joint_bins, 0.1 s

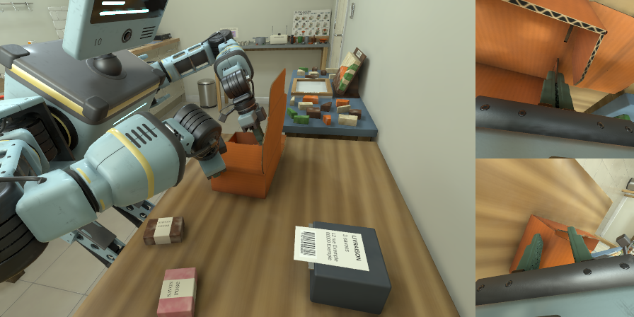R joints 131 51 -89 113 122 -64 20, 454 -102 86, -14 62 -77, -56 59 57, 42. L joints 147 31 -111 110 82 -69 79, 558 116 45, 40 -2 -92, 4 100 0, 2. Torso joints 285. Base. Camera 660 -635 438, -21 83 -51, 97 22 -5

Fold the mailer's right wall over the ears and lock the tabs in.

129 133 123 134 121 147 147 103 127 128 128 128 127 128 128 0 129 128 128 128
